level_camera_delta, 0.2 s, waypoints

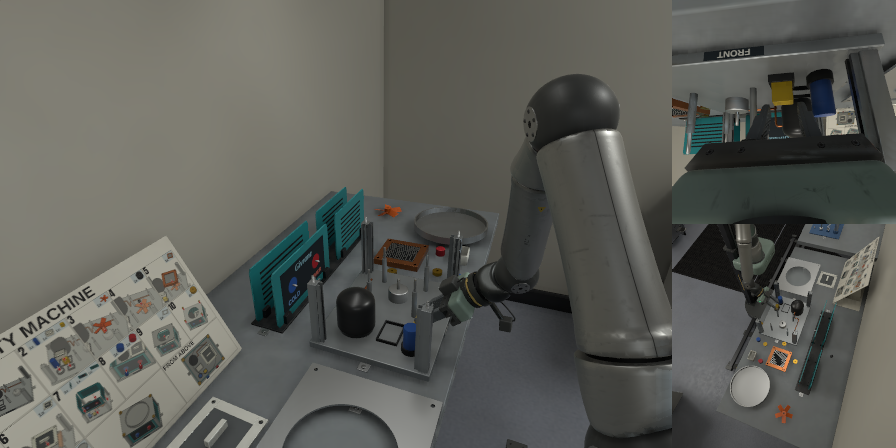R 164 596 744, -68 66 32, -43 0 -90, 38. Base. Camera 671, -2 44 90, 100 5 0

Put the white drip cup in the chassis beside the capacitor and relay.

R500493500500500500500 B500500500
